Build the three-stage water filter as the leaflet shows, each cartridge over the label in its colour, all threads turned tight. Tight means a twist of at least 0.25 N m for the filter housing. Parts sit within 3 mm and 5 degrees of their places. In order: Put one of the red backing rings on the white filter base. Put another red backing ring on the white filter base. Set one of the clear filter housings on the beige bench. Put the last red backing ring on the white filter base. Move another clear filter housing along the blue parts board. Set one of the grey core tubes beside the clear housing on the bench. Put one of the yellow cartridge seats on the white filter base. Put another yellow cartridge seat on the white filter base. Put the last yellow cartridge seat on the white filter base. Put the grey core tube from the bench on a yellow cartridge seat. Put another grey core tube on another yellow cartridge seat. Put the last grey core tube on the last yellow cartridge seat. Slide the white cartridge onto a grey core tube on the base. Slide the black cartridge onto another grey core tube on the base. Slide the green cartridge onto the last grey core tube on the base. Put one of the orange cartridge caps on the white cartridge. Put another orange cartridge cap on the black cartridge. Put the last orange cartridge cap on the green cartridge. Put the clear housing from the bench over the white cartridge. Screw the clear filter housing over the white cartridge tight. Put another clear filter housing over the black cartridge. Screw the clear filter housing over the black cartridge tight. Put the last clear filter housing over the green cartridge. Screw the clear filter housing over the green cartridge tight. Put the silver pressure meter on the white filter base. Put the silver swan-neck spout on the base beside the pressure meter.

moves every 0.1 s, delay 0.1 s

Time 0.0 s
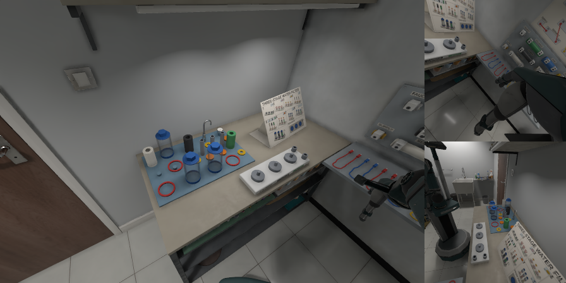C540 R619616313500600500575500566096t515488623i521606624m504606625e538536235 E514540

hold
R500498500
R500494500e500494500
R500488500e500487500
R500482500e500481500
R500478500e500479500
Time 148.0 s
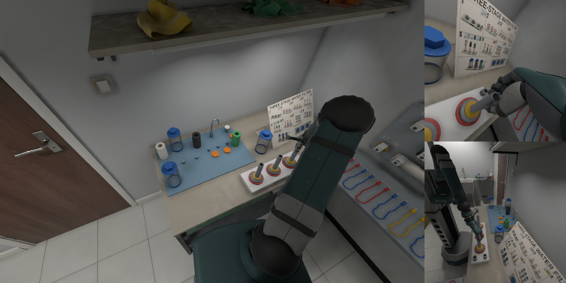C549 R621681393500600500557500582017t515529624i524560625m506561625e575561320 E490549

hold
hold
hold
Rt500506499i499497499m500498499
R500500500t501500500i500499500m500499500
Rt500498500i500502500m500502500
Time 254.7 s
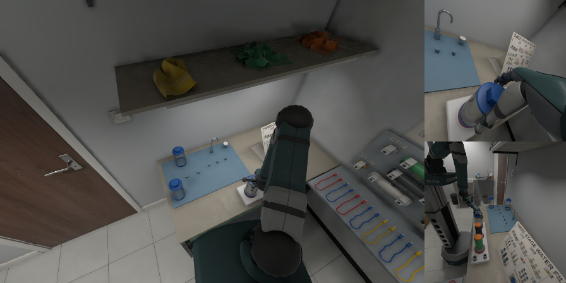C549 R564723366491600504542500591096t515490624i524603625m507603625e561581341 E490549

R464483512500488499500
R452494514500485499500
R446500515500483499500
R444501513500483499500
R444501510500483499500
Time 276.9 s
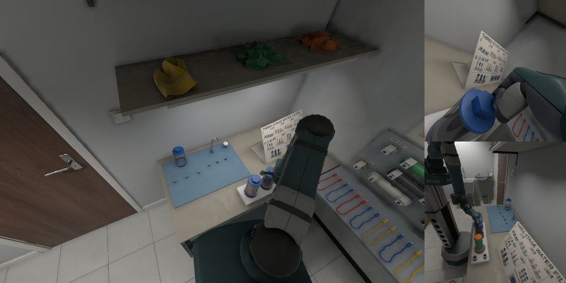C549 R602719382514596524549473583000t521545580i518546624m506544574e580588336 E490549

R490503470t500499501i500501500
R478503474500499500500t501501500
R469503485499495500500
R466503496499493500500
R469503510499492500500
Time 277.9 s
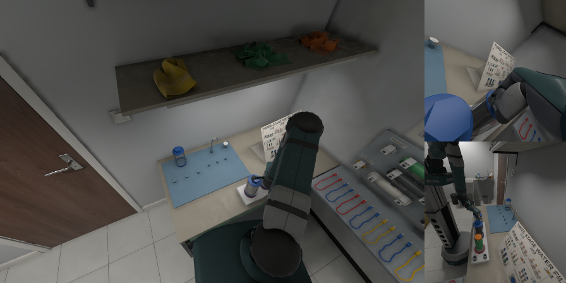C549 R586719383511596526539472588000t521543581i518542622m506544574e571588341 E490549

R525504515500504500500
R523502506500504500500i498511504
R516494501i499506502
R507485500500501500500i499503501
R500473498i500499500
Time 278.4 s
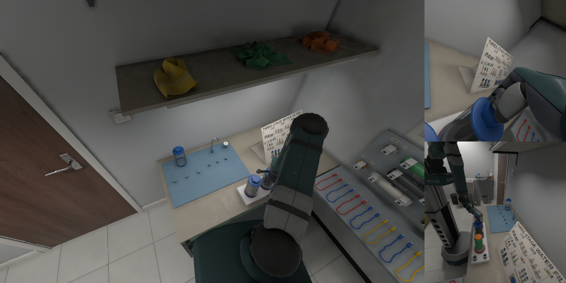C549 R595717387512596525543472586000t521544580i517550625m506544574e574586338 E490549

R497470494497499499500i500498499
R495482487482490497500
R494496481469482495500
R496500485476485497500i500499500
R497499494490493499500i500498500
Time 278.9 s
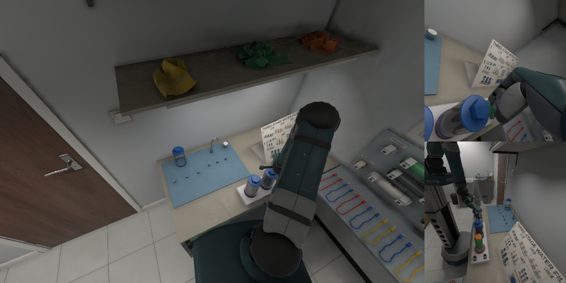C549 R593709380515599500528496596000t521544580i517548624m506544574e570571332 E490549

Ri500499500
Ri500501500
Ri500501500
R501501500
hold
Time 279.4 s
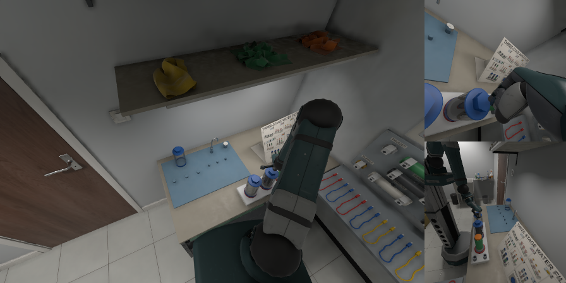C549 R593708379516599496525500597000t521544580i518546624m506544574e570571332 E490549

Ri500502501
Ri500502501
hold
hold
R500501500
hold
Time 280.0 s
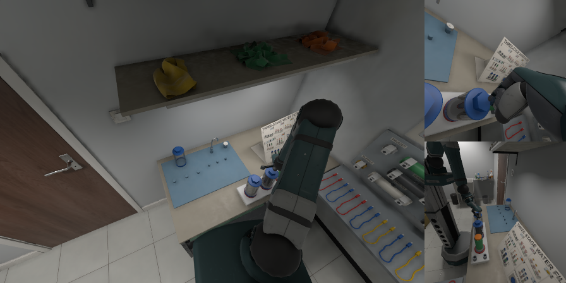C549 R593709379516599496525500597000t521544580i518547624m506544574e571571332 E490549

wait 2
Rt500500502i499504501m500500501
Rt499498517i499518504m500501511
Rt497481538i501533505m499514534
Rt495458541i505551500m499536546
Rt495448527i505543497m501558539
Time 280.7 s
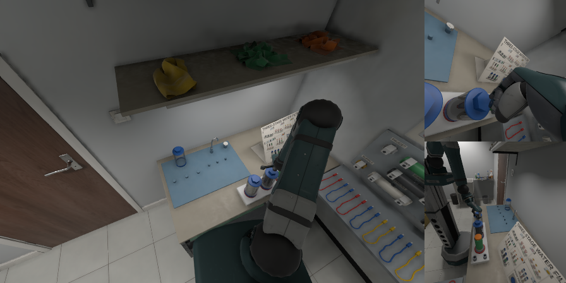C549 R593709379516599496525500597005t519538607i517568629m505548597e571571332 E490549

Rt497462509i506528496m501545519
Rt499479499i503514496m501532504
Rt500492498i502506498
hold
R500504500t500505501i500492501m500496500
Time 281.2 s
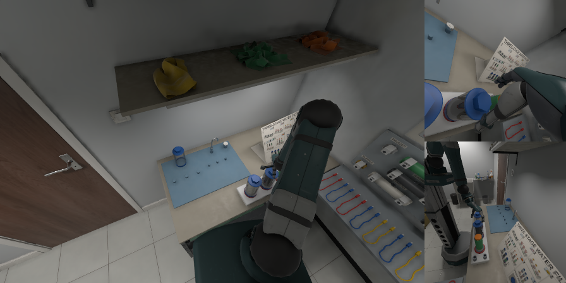C549 R593709379516599496525500597096t515489624i524605624m506605626e571571332 E490549

R500515501t500504501i500492501m500496500
R500525501t500507501i500493501m500496500
R500529500t499505500i500495500m500496500
R500527500i500495500
R499519499t500504500m500496500
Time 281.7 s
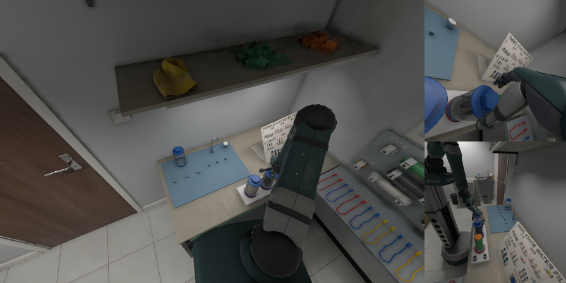C549 R593719379515599496525500597086t515497625i523595626m506600626e573582336 E490549

R500511500t500504500i500496500m500496500
R500505500t500504500i500496500m500496500
Rt500504500i500496500m500496500
Rt500499500i500501500m501495500
R500500500500502501500
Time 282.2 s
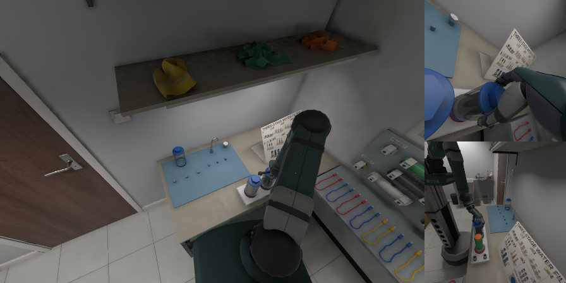C549 R593723380516599496525500597077t515500624i524591625m506594626e573584338 E490549

R501500500501507505500m500495500
R502500500503512508500m500495500
R502499499504514509500t500511501i500495501
R502499498504514509500t501526500i499488501m500489499
R502500499504514509500t503539496i499481499m499483497
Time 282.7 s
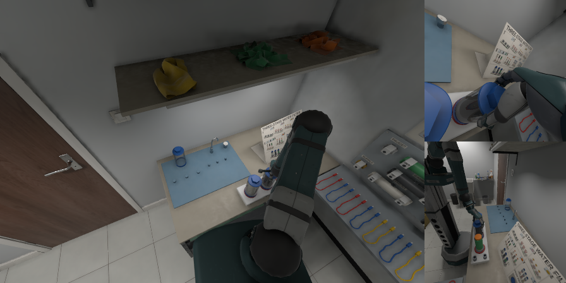C549 R593723380504600499541500591075t514501625i524591626m507591626e574584337 E490549

R502500499504512507500t505538496i499482499m499481497
R503500499502507504500t508538496i498482499m499480497
Rt510537496
Rt511538496m498480497
Rt512538496
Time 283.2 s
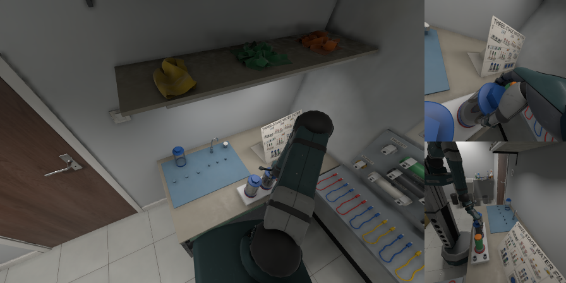C549 R592723380496600503552500585072t509503624i524589626m508590625e575584337 E490549

R502500499501503501500
R503500499502507504500t513538496
R503500498503510506500
R503500498503508504500
Rt515538496
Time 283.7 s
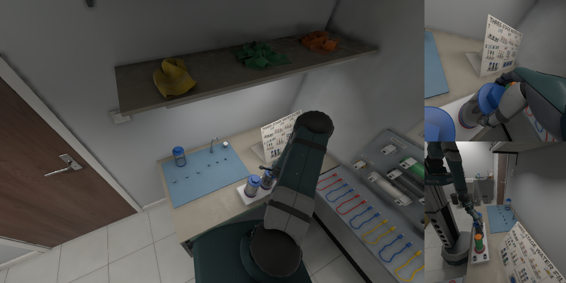C549 R592723380491599506559500581072t509503624i524589626m507590625e575585337 E490549

Rt517538496
hold
Rt512525500i498489500m499487499
Rt503506501i500497500m500497500
Rt500498500i500502500m500501500
Rt500497500i500504500m500503500
Rt502494500i500508500m500508500
Rt506489499i500513499m499513500
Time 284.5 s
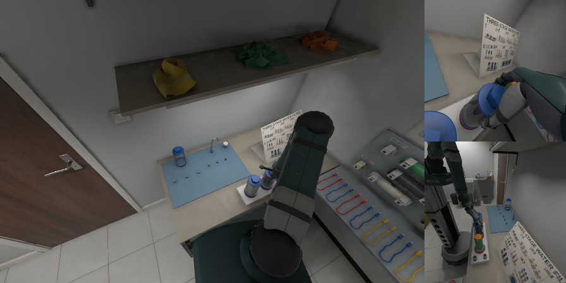C549 R593723380491599507560500580078t507499624i524592626m507593625e576585337 E490549

Rt506491499i500510499m499510500
Rt505495500m499505500
Rt503499500
hold
hold
hold
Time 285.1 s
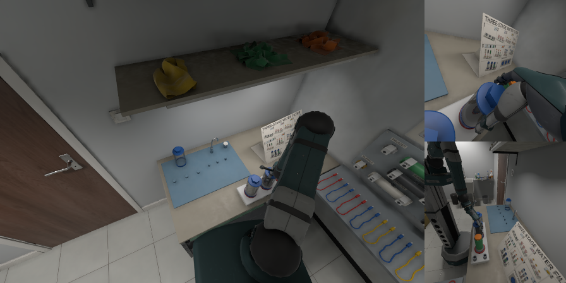C549 R593723379491599507561500579096t514491624i524603625m506604626e576585337 E490549

R499482501
R495465503500499500500
R481463509500494500500
R465472515499490499500
R455484521499487499500
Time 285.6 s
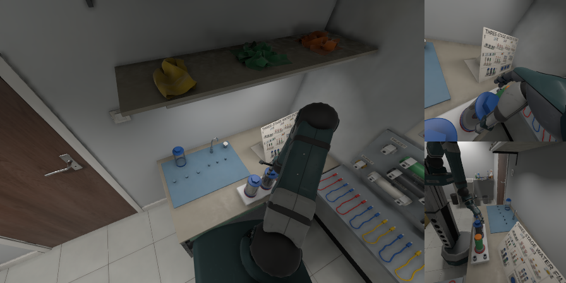C549 R586710383491599506554500584096t515490624i524603625m506604626e569573334 E490549

R450493523499486499500
R448499523499486499500
R447501523500486499500
R446503522500486499500
R446503521500487499500
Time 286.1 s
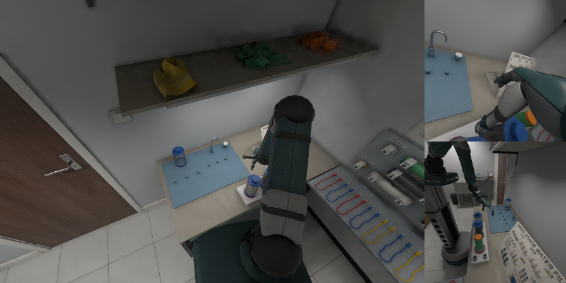C549 R560709395492600503531500595096t515490624i524603625m506604626e553573339 E490549

R446503520500487499500
R446502520500487499500
R446502520500487499500
R445503519500488499500
R445503518500488499500
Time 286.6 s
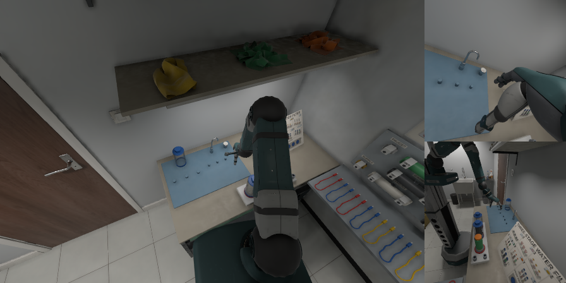C549 R532710405494600501508500600096t515490624i524603625m506604626e538577342 E490549

R445502517500488499500
R445503516500488499500
R445503516501489499500
R445503516501489499500
R445502515500489499500
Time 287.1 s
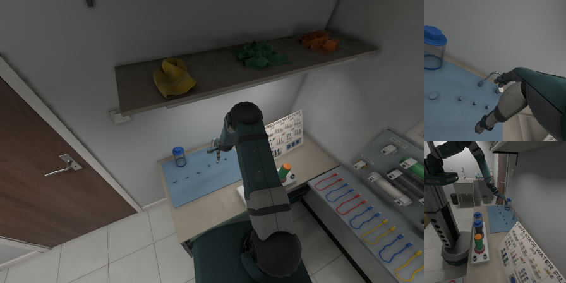C549 R504712414496600500486500599096t515490624i524603625m506604626e523583344 E490549

R446502514500490499500
R445502513501490500500
R445502512501490500500
R445503512501490499500
R445503512501491499500
